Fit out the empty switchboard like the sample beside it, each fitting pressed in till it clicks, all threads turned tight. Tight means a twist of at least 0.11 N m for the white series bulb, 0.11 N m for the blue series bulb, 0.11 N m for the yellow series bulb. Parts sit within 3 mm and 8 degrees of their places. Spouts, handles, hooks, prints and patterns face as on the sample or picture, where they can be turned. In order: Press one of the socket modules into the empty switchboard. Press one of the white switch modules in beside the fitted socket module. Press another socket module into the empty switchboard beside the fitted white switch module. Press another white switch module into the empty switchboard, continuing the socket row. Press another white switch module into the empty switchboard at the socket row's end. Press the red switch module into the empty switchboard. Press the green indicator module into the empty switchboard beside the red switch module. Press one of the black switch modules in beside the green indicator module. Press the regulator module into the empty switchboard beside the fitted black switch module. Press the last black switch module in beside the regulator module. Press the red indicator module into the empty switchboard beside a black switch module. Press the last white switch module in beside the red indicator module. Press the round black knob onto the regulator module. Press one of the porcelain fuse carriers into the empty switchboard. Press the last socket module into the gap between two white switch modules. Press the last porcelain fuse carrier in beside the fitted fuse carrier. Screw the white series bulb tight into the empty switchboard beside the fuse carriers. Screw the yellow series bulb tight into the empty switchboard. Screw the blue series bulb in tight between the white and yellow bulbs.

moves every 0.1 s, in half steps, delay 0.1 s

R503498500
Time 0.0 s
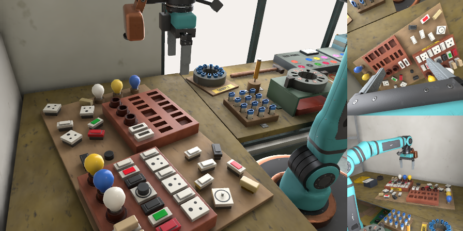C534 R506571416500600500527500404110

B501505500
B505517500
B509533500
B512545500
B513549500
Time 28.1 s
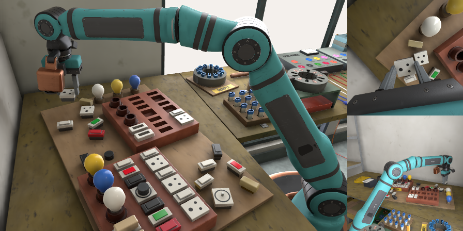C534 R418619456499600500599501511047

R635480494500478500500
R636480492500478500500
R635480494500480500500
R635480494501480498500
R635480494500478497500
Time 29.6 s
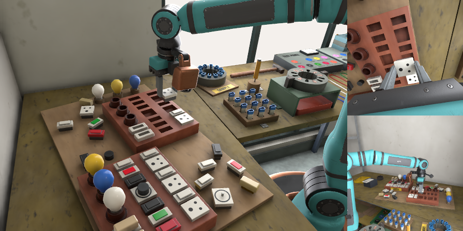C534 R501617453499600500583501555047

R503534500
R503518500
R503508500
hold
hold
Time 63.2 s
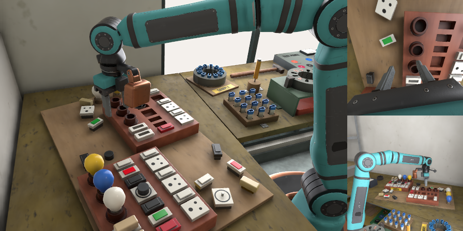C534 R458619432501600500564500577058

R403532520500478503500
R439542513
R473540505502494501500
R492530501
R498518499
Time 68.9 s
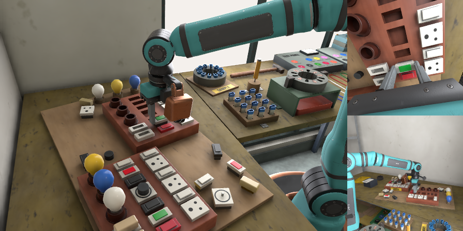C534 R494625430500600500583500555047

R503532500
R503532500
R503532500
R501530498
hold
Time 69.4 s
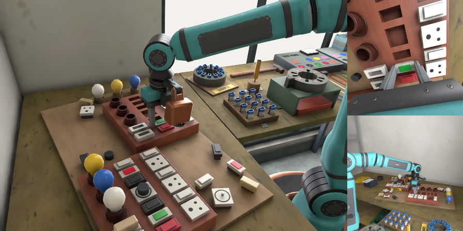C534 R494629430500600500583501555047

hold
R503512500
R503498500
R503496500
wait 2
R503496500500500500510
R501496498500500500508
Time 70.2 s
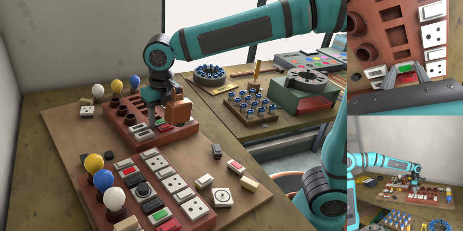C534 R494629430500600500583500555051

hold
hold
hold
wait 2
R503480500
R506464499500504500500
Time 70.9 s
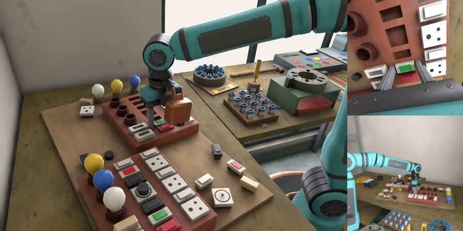C534 R494628430500600500583500555055

R520456490500524500500
R536460480500548500500
R553474471500572500500
R564486464500588500503
R569496460500594500500
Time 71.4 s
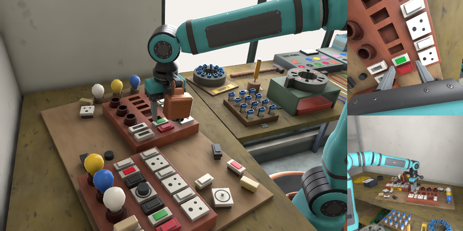C534 R499621428500600500594500534055

R571500459500598500500
R571502462500598500500
R571500462500598500500
R571500462500598500500
R572500460500598500500
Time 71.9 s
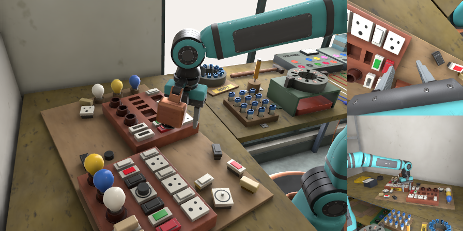C534 R514622420500600500593500463058

R572500460500598500500
R571502462500598500500
R571504462500598500500
R568508462499594502500
R557516469499578502500
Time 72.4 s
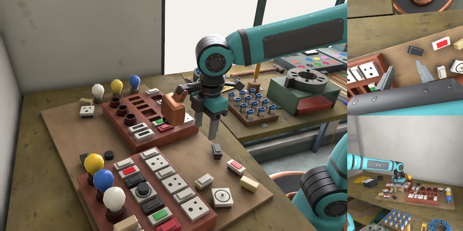C534 R529622411500600501544500410058

R540524478500556500500
R523528487500532500500
R509526495
R506516499
R503508500
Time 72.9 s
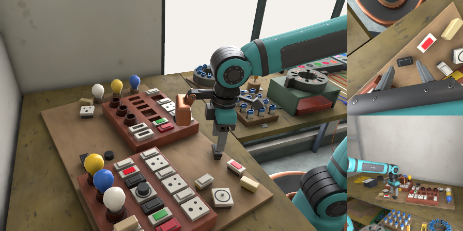C534 R537628407500600500506500400058

hold
hold
R502500501
hold
hold
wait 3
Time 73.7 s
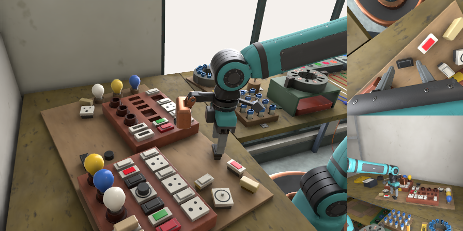C534 R537629407500600500506500400058

R502498501
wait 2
R500506503
R500516503
R499526502
R500528500
R501522498
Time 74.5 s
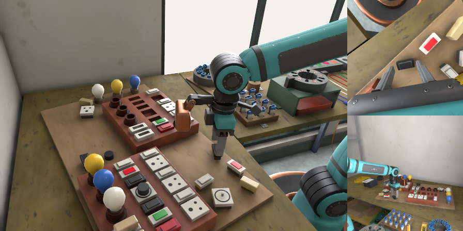C534 R537633407500600500506500400058

R503514500
hold
R502502501
hold
R502498501500500500478
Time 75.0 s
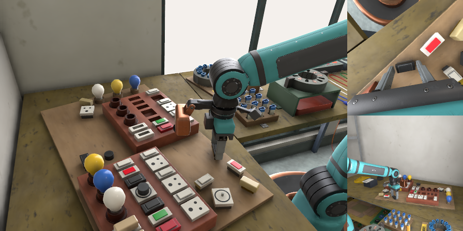C534 R537635407500600500506500400058

hold
hold
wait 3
R501482498
R499462502500502500500
R482444514500514500500
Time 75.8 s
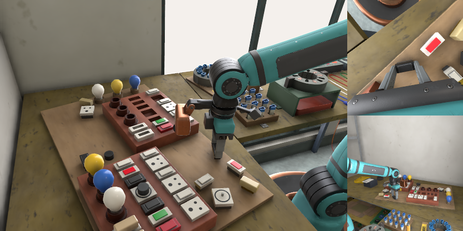C534 R537634407500600500506500400047

R459436529500528500500
R429442548498546499500
R406450561500560500500
R390458572500568500500
R387462576502572501500
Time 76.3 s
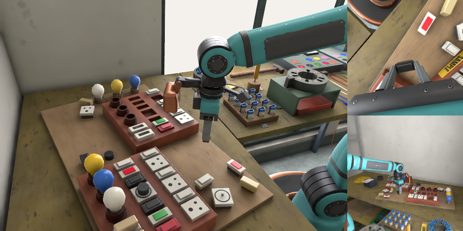C534 R526623414500600499482500402047

R385464578502574501500
R385468578502574501500
R384478577502574501500
R390494572500570500500
R418518555500552500500
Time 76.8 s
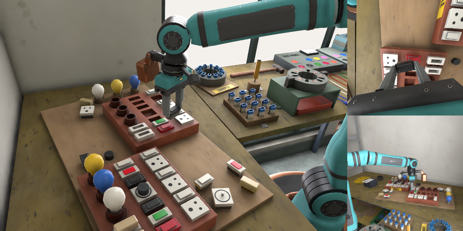C534 R499615432500600500429500429047

R451538533500532500500
R482540514502514501500
R495532503
R500520500
R501510498
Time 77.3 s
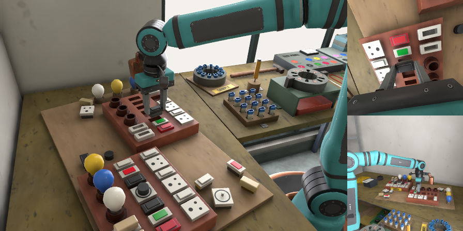C534 R490622438500600500417500444047

hold
hold
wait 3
R502498497
hold
hold
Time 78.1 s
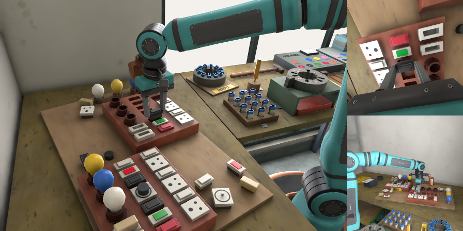C534 R490624437500600500417500444047

hold
R504500498
R502504497
R502508497
R502510497
hold
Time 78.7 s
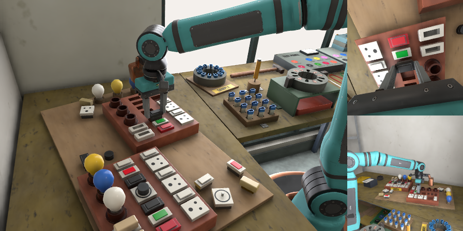C534 R490625437500600500417500444047

hold
R503498500500502500500
hold
hold
hold
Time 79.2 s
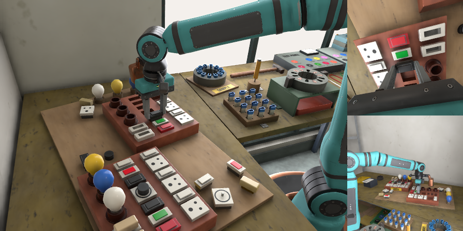C534 R490626437500600500417500445047

R501512498
R501524498
R502532497
R502534497
R502532497
R502534497
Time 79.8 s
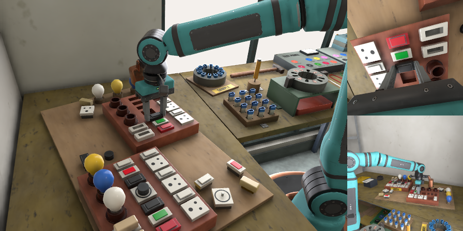C534 R490628437499600500417500445047

hold
hold
R504510498
R504498498
R504496498
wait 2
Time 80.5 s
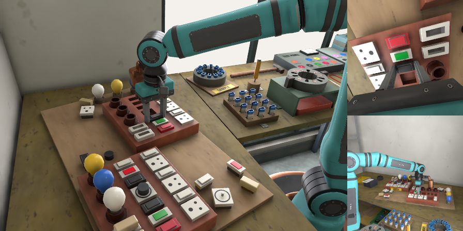C534 R490629437499600500417500445047

R504496498498500499510
R504496498498500499508
hold
R501496498
hold
hold
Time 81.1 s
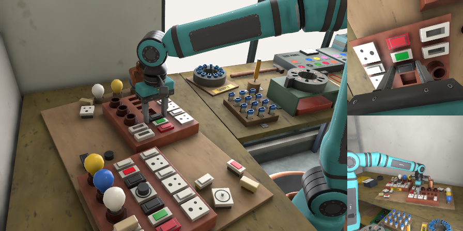C534 R490629437500600500417500445055

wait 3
R503478500
R505460494502498501500
R520448468502486501500
R541452435500474500500
R560470407500462500500
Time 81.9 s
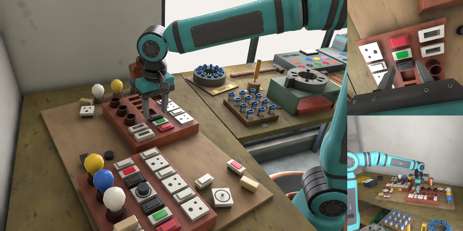C534 R491623434500600500419500441055

R570486392500454500503
R573498384500452500500
R574502383498452499500
R574502383498452499500
R574502383498450499500
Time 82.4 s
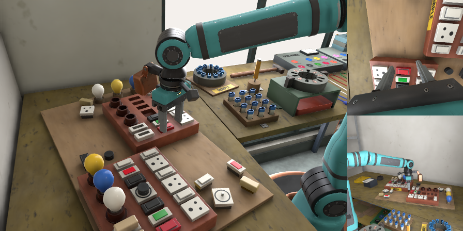C534 R504620414500600501440500420058

R573502384500450500500
R574504383498452499500
R574504383497452500500
R574504383497452500500
R573504384497452500500
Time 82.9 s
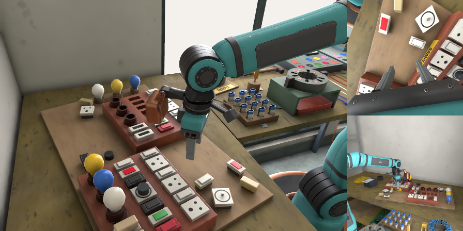C534 R520621389500600501473501404058

R570508388498452499500
R561518403498460499500
R548530423498468499500
R530532455498482499500
R514526478
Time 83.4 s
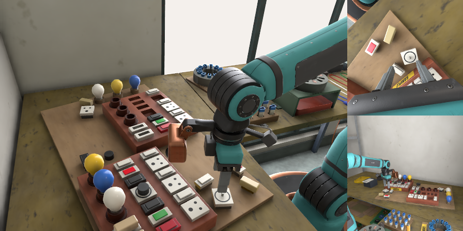C534 R534625365500600501507501400058

R505518494
hold
hold
R502500501
hold
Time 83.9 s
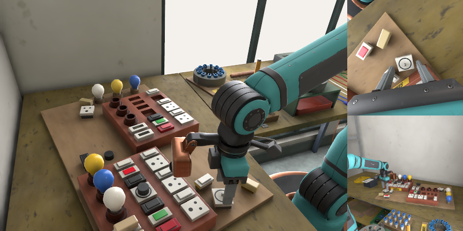C534 R535629364500600500509500400058

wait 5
R502498501
hold
hold
R500506503
R499516502500498500500
R499526502
R502528501
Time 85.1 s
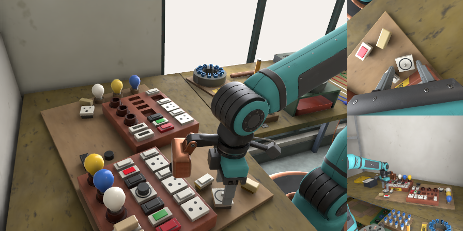C534 R535630364500600500509500400058

R502524501
R502516501
hold
hold
hold
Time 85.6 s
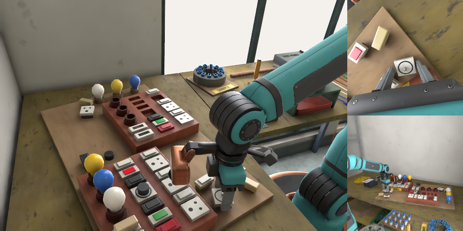C534 R535635364500600500509500400058

R503498500499500502478
hold
hold
hold
hold
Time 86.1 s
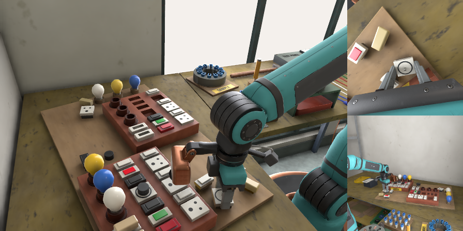C534 R535635364500600500509500400047

hold
R502480501
R500460503
R494436511500504500500
R486426524500510500500
R468434554500520500500
R453450583500530500500
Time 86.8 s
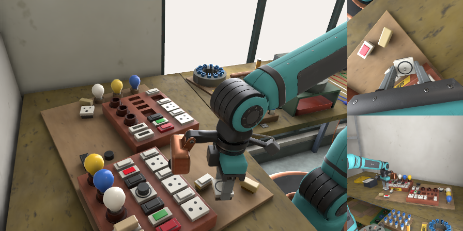C534 R534626365500600500507500400047

R440468603501538498500
R434480611503542500500
R431486614503542500500
R433490615502542501500
R433488615502542501500
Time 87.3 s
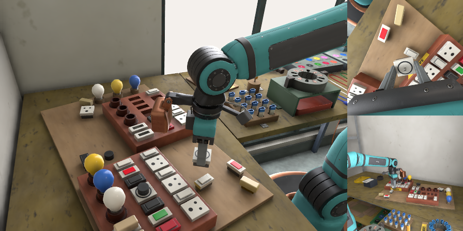C534 R522619385501600499481499402047

R433488615502542501500
R430488615503542500500
R430490615503542500500
R431490614502542501500
R431490614502542501500
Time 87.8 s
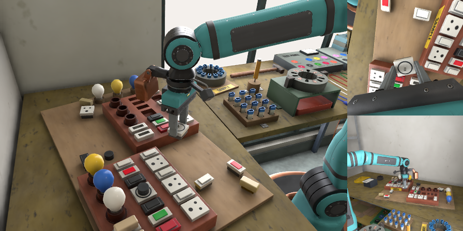C534 R505617412501600499448500414047

R434488613502542501500
R431490614503542500500
R432498612503542500500
R436510607503540500500
R450528583502532501500
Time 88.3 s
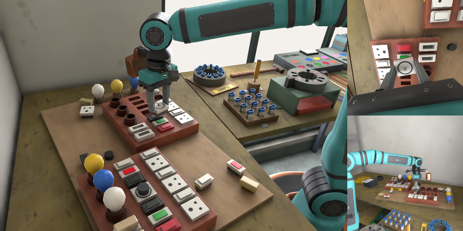C534 R491615434500600499427500432047

R468540554502520501500
R485538526502510501500
R495530509
R500518503
R503510500
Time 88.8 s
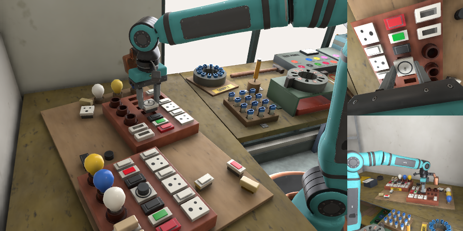C534 R484622446500600500417500444047

hold
R501500498
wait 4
R502496497
hold
hold
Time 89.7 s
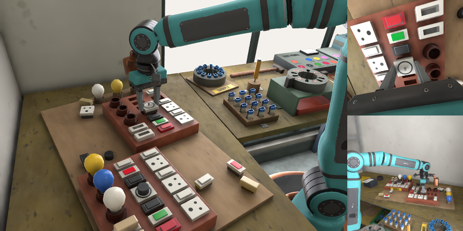C534 R484624446500600500417500444047

hold
R501500498
R501504498
R500508500
R501510498
hold
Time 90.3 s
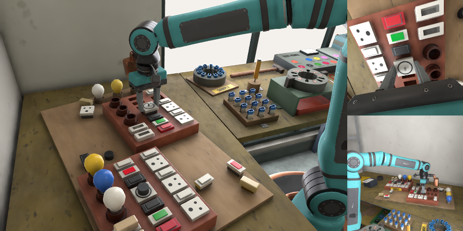C534 R484625446500600500417500444047

hold
R503498500
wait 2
R501510498
R501522498
R501530498
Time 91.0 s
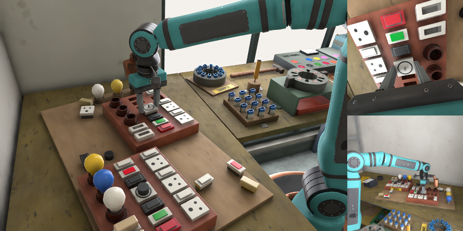C534 R484627446500600500417500444047

R503528500
R501524498
R501526498
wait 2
R501512498
R501498498
R502496497
hold
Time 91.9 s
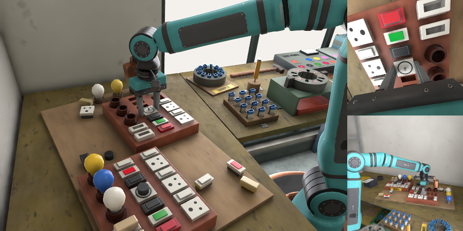C534 R484629446500600500417500444047

hold
R502496497500500500510
R501496498500500500508
hold
R503496500
hold
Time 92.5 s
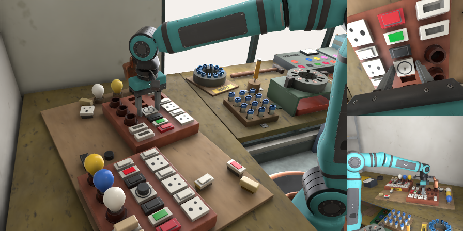C534 R484628446500600500417501444055

hold
hold
R501480498
R501460498499498502500
R497436490499492502500
R487426477500482500500
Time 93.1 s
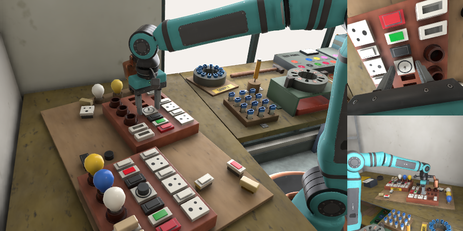C534 R484626446500600500417500444055

R465442447500460500500
R443466417500436500503
R429494396500420500500
R424508387500414500500
R422512385500412500500
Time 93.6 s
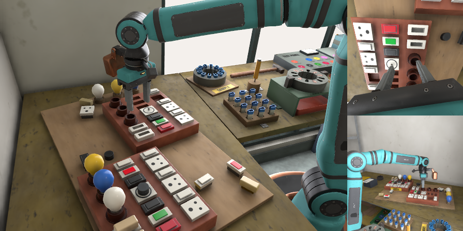C534 R475616434500600500440500420058

R422514385499412502500
R422516385499412502500
R424516387499412502500
R422518385499412502500
R426522391499416502500
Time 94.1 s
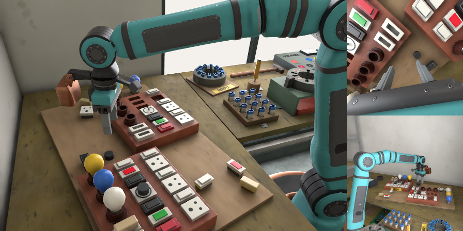C534 R458620409500600501502501400058

R441528410497432500500
R458534437498450499500
R477532464499472502500
R491526483
R499516494499496502500
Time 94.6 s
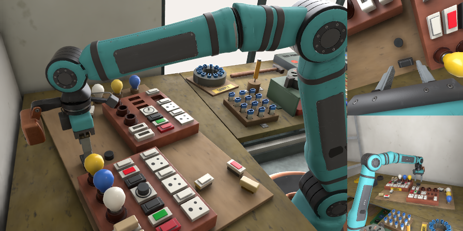C534 R446626392500600500547500412058

R501508498
hold
hold
R503498500
hold
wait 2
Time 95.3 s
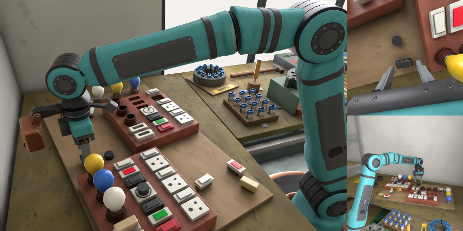C534 R446629391500600500549500413058

R500506503
R500514503500502500500
R500524503
R502528501
R502522501
R503514500
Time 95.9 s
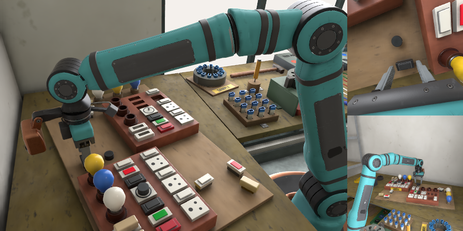C534 R446632392500600500548500412058

R501506498
hold
hold
R502496501500500500478
hold
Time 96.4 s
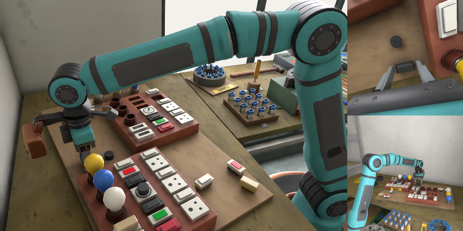C534 R446635392500600500548500412058

hold
R501498498
hold
hold
R503480500
R504460501
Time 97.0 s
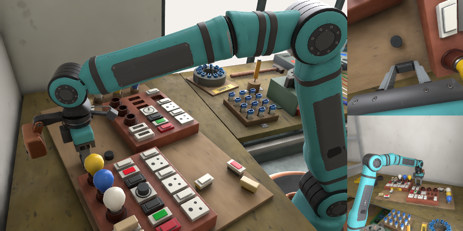C534 R445635392500600500548500412047

R509436512500508500500
R517424526500518500500
R531428557500540500500
R549442587500558500500
R557460608500572500500
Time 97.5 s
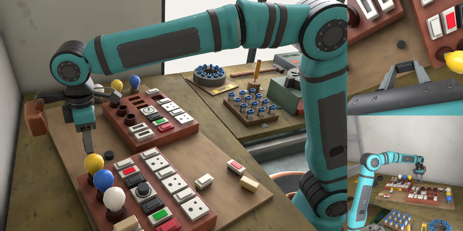C534 R449622398500600500535500406047

R564468616502578501500
R563472618503580500500
R565472617503580500500
R565472617501580498500
R565474617501580498500
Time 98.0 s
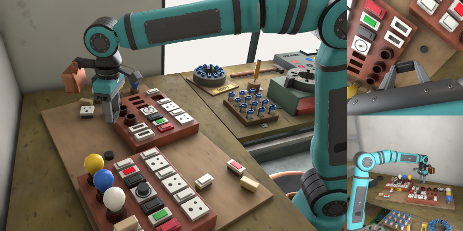C534 R463615425500600499471499404047

R563474618501580498500
R563478618503578500500
R559498613503576500500
R556524600503568500500
R538546568500546500500
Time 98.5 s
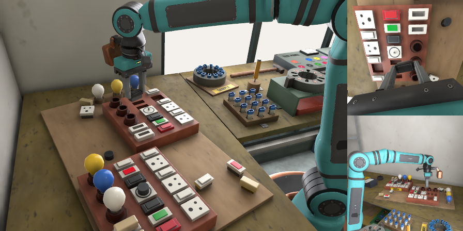C534 R474612448500600500427500432047

R520554536500524500500
R507548511
R503536502
R503520500
hold
